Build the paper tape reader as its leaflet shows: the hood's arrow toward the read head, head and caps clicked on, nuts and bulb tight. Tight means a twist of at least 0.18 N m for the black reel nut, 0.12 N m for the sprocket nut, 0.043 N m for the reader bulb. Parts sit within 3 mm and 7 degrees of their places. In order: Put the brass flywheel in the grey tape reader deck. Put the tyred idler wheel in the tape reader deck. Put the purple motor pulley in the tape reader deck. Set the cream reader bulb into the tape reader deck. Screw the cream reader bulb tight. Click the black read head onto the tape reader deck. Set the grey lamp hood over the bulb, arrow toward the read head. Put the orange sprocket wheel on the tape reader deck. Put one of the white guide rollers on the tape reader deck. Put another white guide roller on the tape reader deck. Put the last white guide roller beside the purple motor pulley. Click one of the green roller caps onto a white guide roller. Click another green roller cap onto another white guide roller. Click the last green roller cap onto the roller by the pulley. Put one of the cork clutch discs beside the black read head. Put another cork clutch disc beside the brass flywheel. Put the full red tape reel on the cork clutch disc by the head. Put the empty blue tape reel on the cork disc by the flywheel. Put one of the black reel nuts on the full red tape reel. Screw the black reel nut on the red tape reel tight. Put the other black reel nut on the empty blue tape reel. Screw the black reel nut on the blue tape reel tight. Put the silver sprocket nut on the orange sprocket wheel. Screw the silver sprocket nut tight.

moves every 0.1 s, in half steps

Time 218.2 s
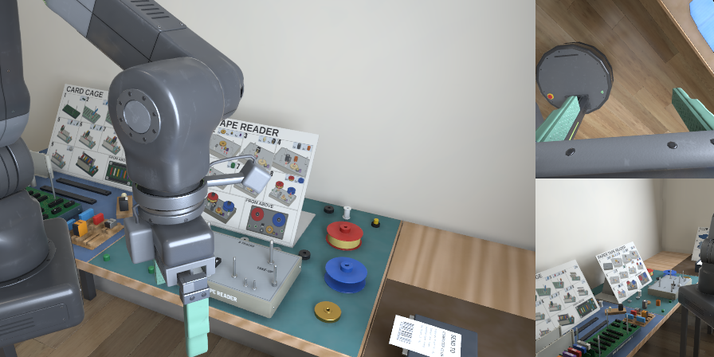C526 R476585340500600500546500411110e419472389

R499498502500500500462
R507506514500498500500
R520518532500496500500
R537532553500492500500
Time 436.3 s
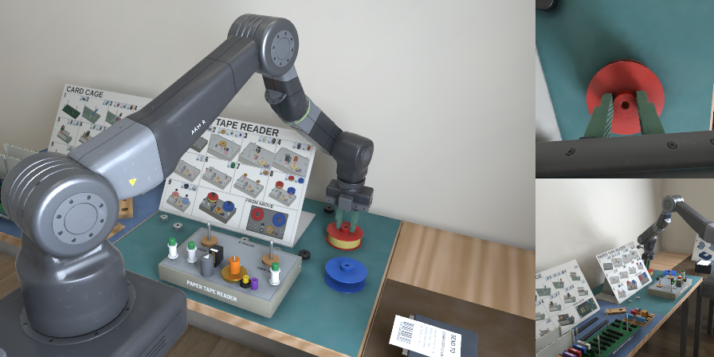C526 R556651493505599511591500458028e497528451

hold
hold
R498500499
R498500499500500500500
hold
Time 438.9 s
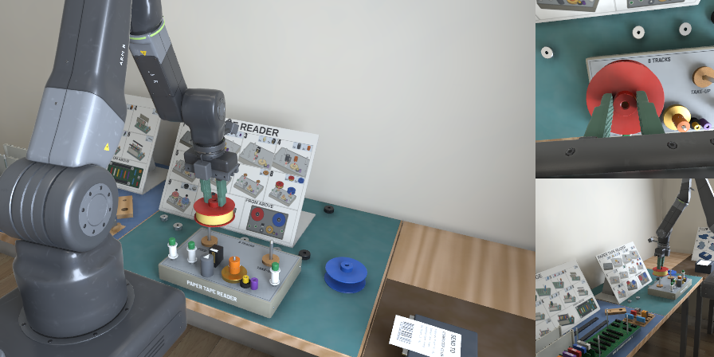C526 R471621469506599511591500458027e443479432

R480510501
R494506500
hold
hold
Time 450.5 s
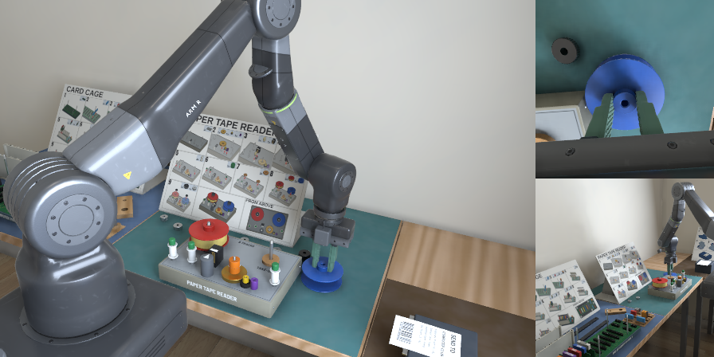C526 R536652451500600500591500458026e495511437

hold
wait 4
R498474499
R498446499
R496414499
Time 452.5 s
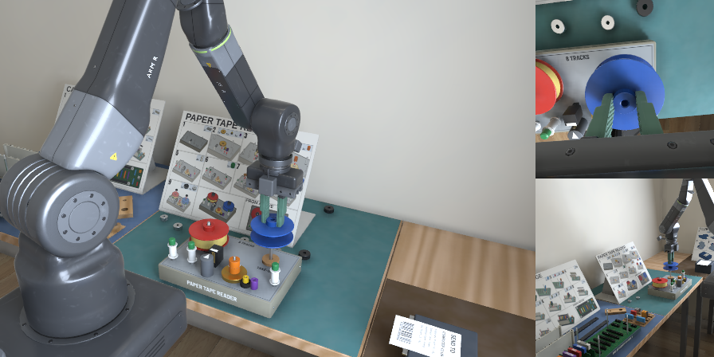C526 R506623452500600500590500457026e466484428

hold
hold
hold
R498500499
R498504499
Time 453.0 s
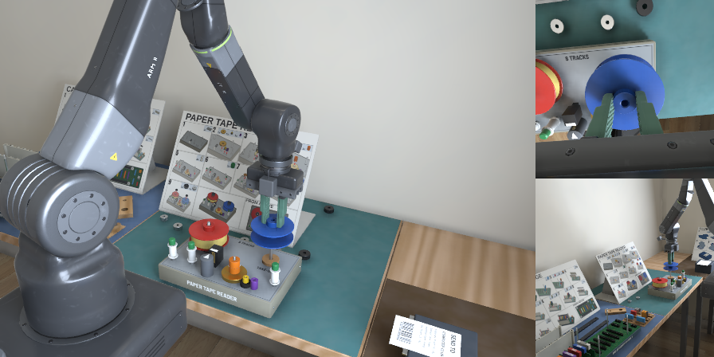C526 R506623452500600500590500457026e467484428

R498506499
R499508497
R499510497
R499510497
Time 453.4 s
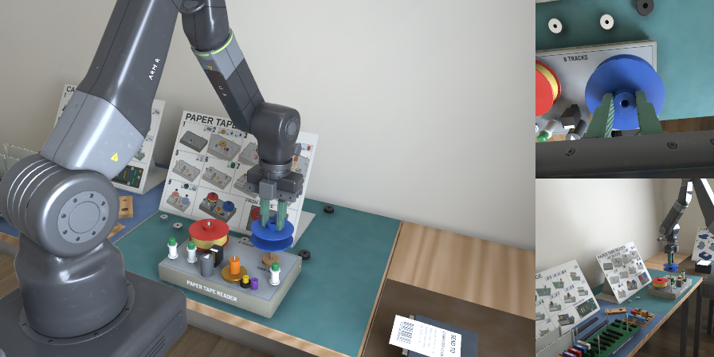C526 R506625452500600500590500457026e468485429

R498510499
R498510499
R498510499
R498510499
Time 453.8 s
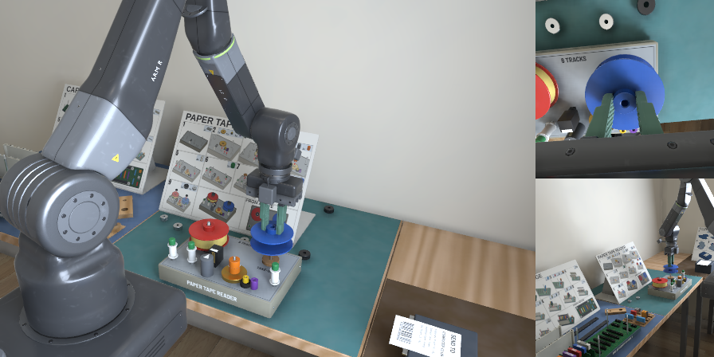C526 R506628452500600500590500457026e469487431

R498510499
R498510499
R498510499
R498510499
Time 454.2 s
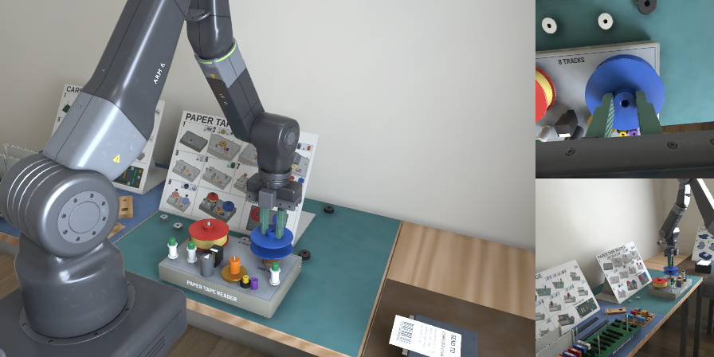C526 R506631452500600500590500457026e470488433

R498508499
R498510499
R498510499
R498510499
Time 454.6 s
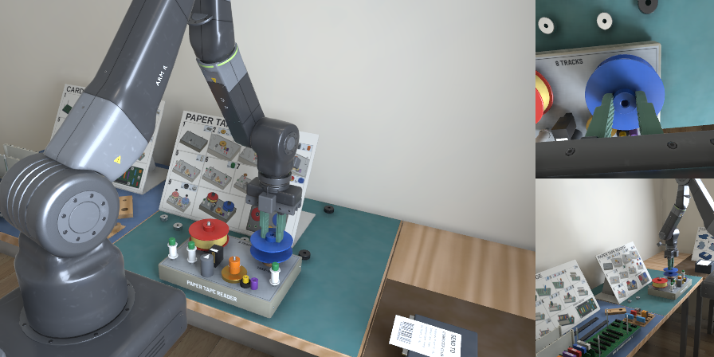C526 R506633452500600500590500457026e471490434

R498510499
R498510499
R498510499
R498510499
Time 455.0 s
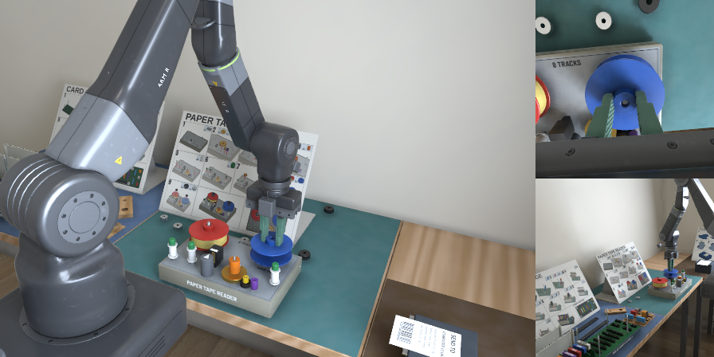C526 R506635452500600500590500457026e473492436

R498510499
R498510499
R498508499
R498504499
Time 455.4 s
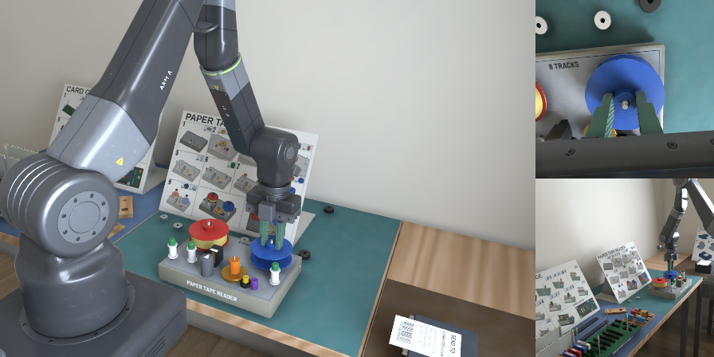C526 R506638452500600500590500457026e474493437

hold
hold
R498500499500500500512
hold
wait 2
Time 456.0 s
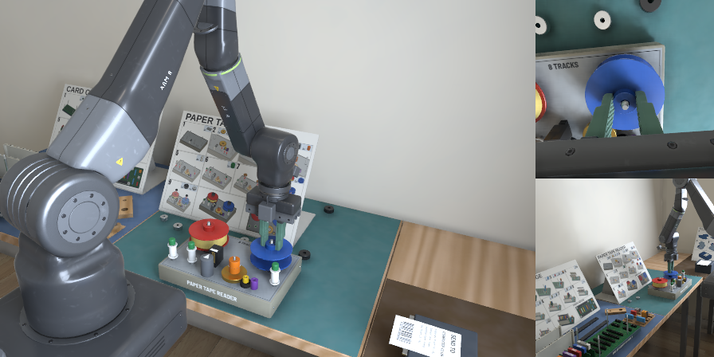C526 R506638452500600500590500457026e474494437

hold
hold
R500484500
R505460504
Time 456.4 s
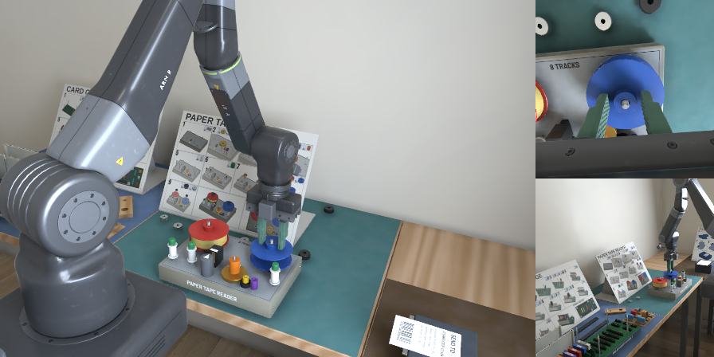C526 R506636452500600500590500457038e473493437

R522444520500500500509
R547444545
R571464565
R582498576
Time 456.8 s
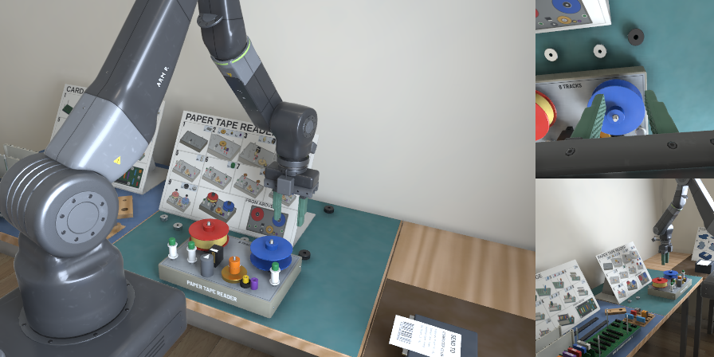C526 R515627460500600500590500457046e473491434

R572540568
R550578546
R527596524503498499500
R508594507
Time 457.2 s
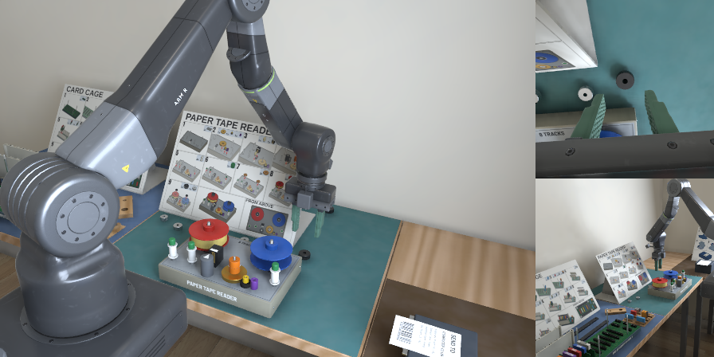C526 R527644472500600500591500458047e483505444

R498574499
R496552499
R498530499
R498512499
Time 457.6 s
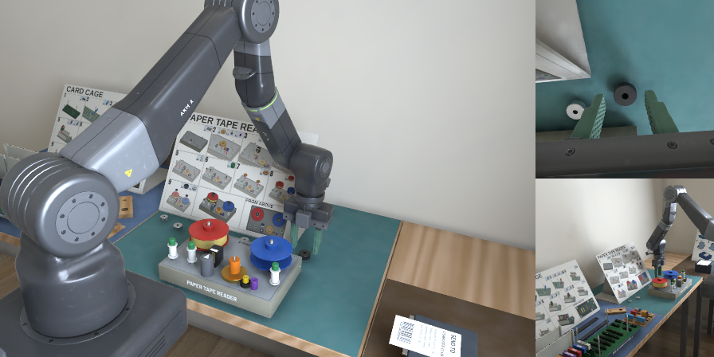C526 R527654472500600500591500458047e487514449

hold
hold
hold
R498510499
R498520499
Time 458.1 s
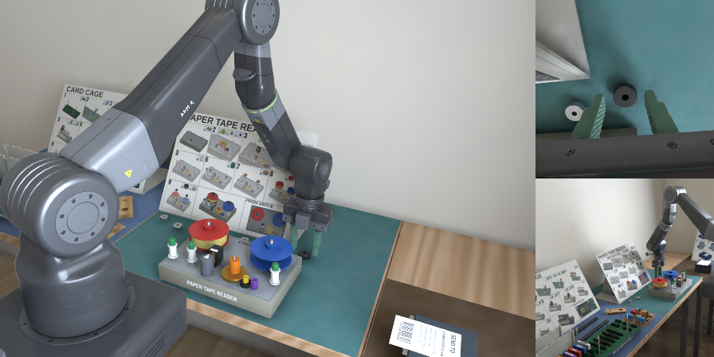C526 R527656471500600500591500458047e488515449

R500522500
R500516500500500500460
R499510497500500500460
R499504497500500500460
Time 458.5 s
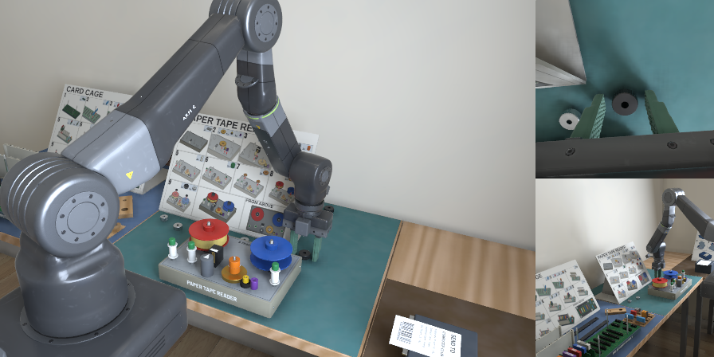C526 R527659472500600500591500458047e489518451

R498500499
R498498499500500500462
hold
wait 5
R498472499
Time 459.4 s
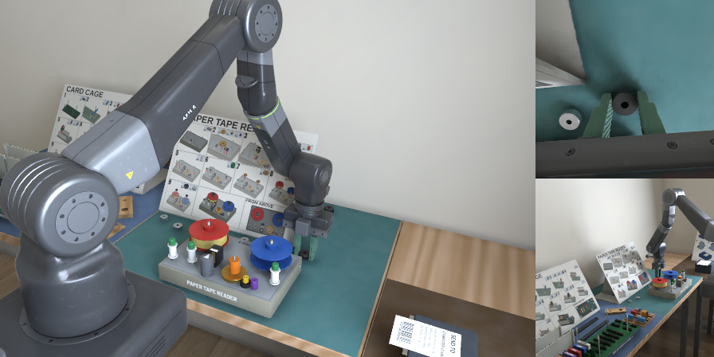C526 R527659471500600500591500458029e489518451

R498442499
R494412500
R486396499500496500500
R465402497500474500500
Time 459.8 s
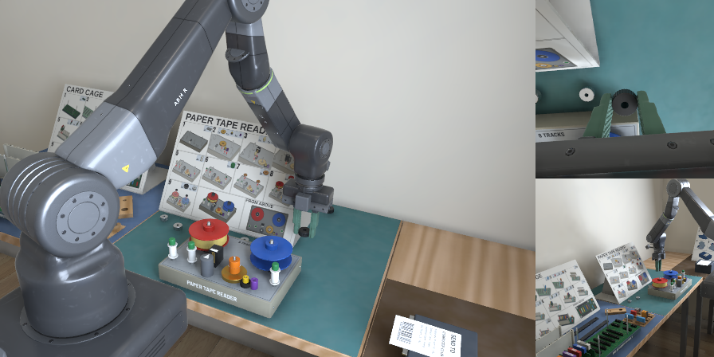C526 R525639471500600501592500461029e483506445

R446420496500448500500
R437448496498428499500
R437468496498416499500
R441482496500412500500
